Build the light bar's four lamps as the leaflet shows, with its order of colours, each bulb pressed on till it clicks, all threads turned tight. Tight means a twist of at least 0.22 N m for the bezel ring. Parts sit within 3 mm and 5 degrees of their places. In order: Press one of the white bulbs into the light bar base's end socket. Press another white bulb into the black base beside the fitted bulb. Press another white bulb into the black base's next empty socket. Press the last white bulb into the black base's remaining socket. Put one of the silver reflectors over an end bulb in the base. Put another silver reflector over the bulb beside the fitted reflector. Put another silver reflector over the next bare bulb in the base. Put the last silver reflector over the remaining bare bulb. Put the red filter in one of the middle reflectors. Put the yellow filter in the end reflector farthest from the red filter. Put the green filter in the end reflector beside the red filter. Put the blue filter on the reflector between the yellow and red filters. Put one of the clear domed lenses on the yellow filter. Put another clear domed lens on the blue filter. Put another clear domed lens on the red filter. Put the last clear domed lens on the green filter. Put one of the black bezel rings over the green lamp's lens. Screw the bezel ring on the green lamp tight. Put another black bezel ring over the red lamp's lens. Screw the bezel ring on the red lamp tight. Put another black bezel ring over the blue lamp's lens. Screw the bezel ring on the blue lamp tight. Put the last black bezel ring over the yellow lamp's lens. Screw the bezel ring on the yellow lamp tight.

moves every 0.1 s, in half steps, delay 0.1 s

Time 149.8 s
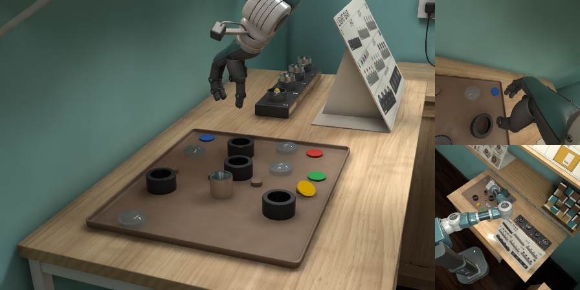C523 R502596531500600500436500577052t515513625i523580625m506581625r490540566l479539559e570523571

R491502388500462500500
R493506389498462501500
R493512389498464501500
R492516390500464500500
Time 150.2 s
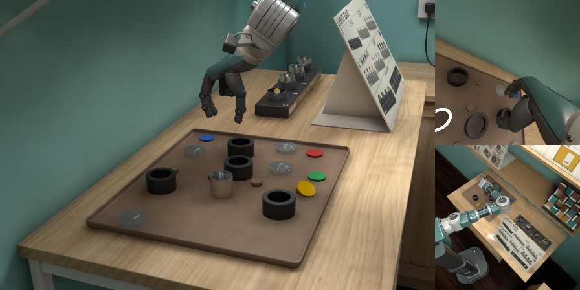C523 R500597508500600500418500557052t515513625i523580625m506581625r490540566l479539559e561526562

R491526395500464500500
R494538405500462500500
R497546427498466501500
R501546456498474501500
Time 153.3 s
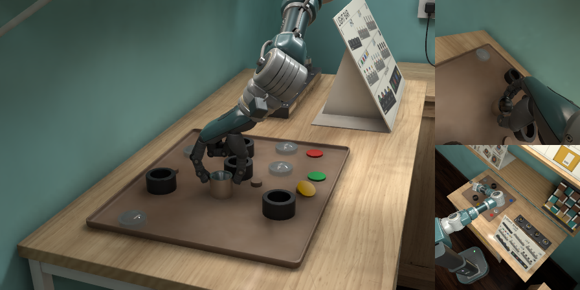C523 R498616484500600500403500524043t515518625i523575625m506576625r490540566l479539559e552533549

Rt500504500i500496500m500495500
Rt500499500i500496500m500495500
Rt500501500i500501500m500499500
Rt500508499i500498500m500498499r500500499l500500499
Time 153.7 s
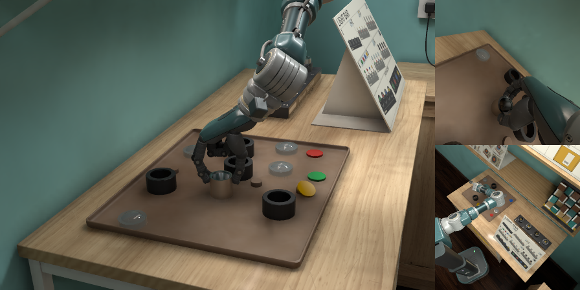C523 R498616484500600500403500524038t515518625i524572625m506571625r490540566l479539559e552533549

Rt501516497i500496499m500496498r500500497l500500497
Rt501519496i499492499m500493498
Ri499491498r500500497l501500497
Rt501517496i499490498m499491497r500500497
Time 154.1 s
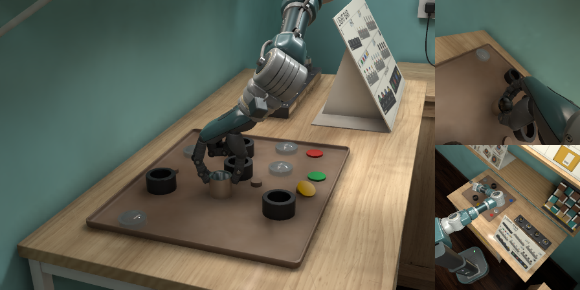C523 R498616484500600500403500524035t515522624i524573625m506571625r490540563l479540557e552533549

Rl501500498
Rr500500497l500500498
R503494501l500500498
R503480503500506500500
R504460509500514500500r500501498l500501498
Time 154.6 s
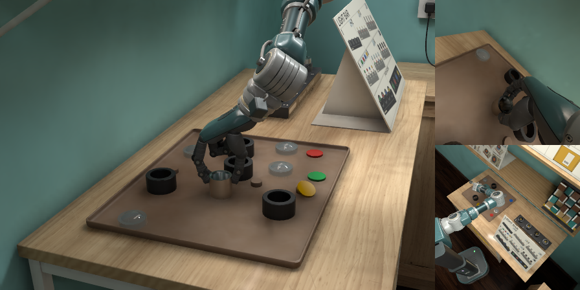C523 R498616484500600500403500525035t515522624i524572625m506571625r490540559l479540554e552533549

R504442529500522500500
R506434554500528500500
R506440578500530500500r500501498l500501499
R506452593500530500500
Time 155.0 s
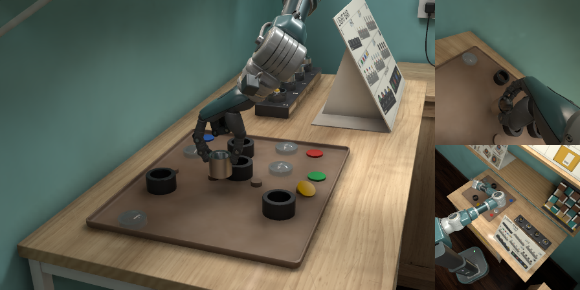C523 R499604491500600500409500541035t515522624i524572625m506571625r490541558l479541552e556529556

R506466604500530500500
R507474606500530500500r499502499
R508482608500530500500e545490553
R508486608500530500500e548496549
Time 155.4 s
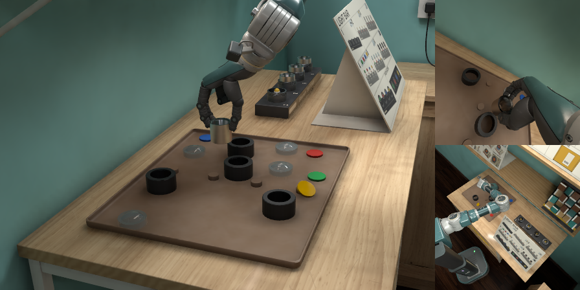C523 R499598513500600500419500559035t515522624i524572625m506571625r490542556l478541551e565524567

R508490608500530500500
R508494610502530499500
R514496607502530499500
R521496604500530500500
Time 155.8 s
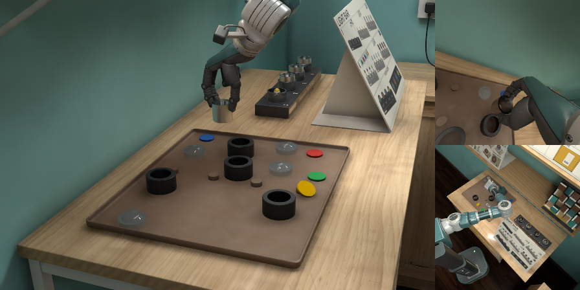C523 R500596536500600500434500575035t515522624i524572625m506571625r490543556l478542551e575522575

R537498600500530500500
R552498595500530500500e554490533
R561498591502530499500e558492534
R563498590502530499500
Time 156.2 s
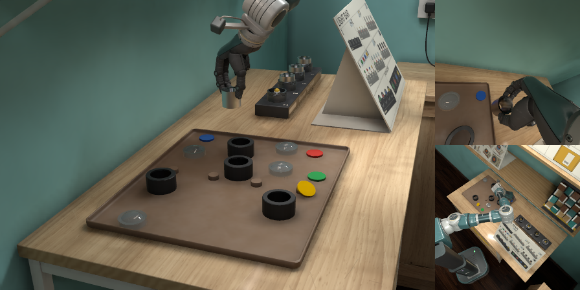C523 R508596557500600499452500588035t515522624i524572625m506571625r490543556l478541551e587519582

R563500590502530499500
R562500588500530500500
R564500588500530500500e559488520
R564500588500530500500e558494518
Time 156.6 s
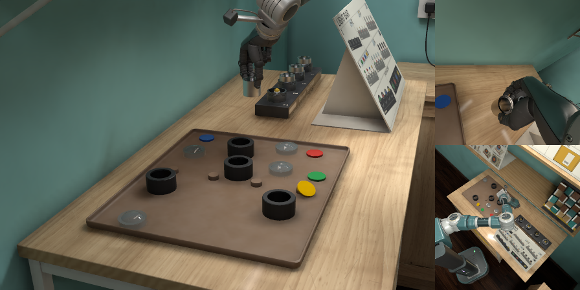C523 R521596576500600500472500596035t515522624i524572625m506571625r490543556l478541551e600515587

R563502584500530500500e555496516
R556506578500528500500e544498511
R543512560502522499500
R529516537502516499500
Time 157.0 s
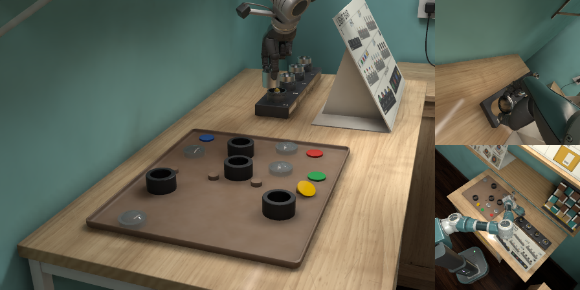C523 R533597593499600500493500600035t515522624i524572625m506571625r490543556l478541551e610515590

R513510516502510499500
R504502505
hold
hold
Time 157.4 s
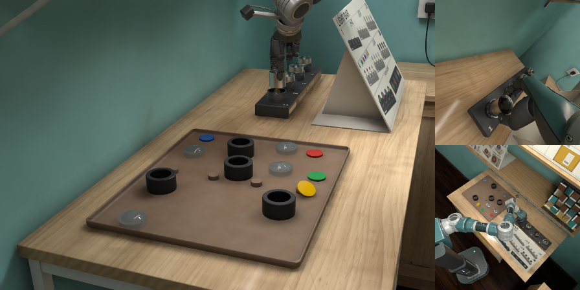C523 R536599597500600500499500600035t515522624i524572625m506571625r490543556l478541551e611515590

hold
R500500496
R499500494
hold
R499498494
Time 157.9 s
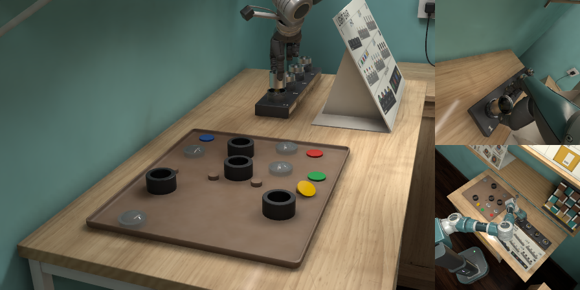C523 R536599597500600500498500600035t515522624i524572625m506571625r490543556l478541551e610515590

hold
hold
R503506501488500512500
R504512505476500521500
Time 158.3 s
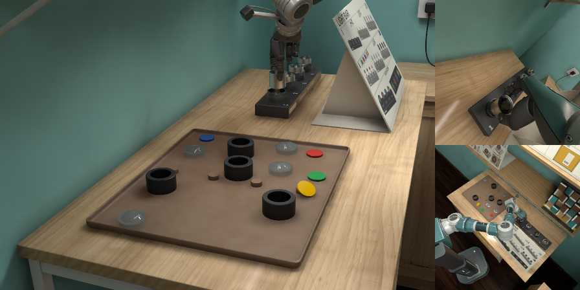C523 R535599597497600498498502600035t515522624i524572625m506571625r490543556l478542551e612515591

R508512509477500523500i498490498m501492498
R510508509486500517500
R509504505492500508500
R505502502498500501500
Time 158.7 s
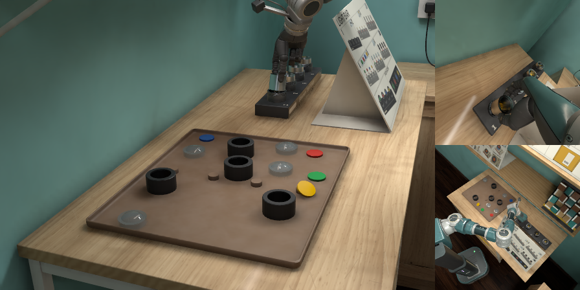C523 R537601598485598485497514599035t515522624i523572625m507571625r490543556l478541551e622518592

R499500498508500492500
R495502493517500484500
R491506489522500480500
R490510487520500480500
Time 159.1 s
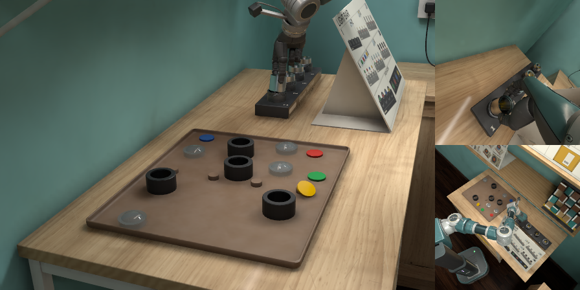C523 R536602598494600495498505600035t515521624i523572625m507571625r490543556l478541551e614517591

R495508489512500488500
hold
hold
hold
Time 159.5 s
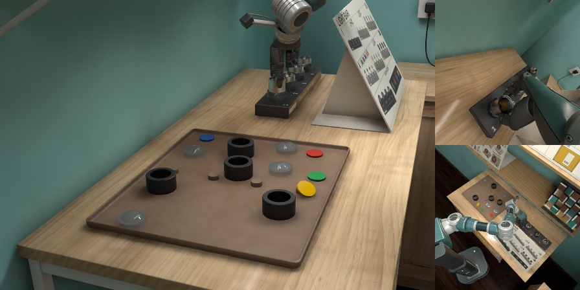C523 R536603597500600500498500600035t515521624i523572625m507571625r490543556l478541551e609516590

R499508498
R499518498
R501520497e491514500
R501516497e491516500
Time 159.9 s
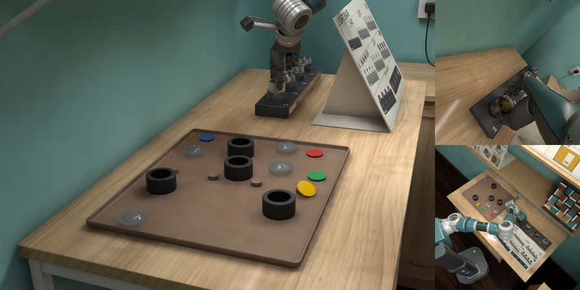C523 R536606598500600500498500600035t515521624i523572625m507571625r490543556l478541551e608517590

R501512497
R501508497
hold
hold
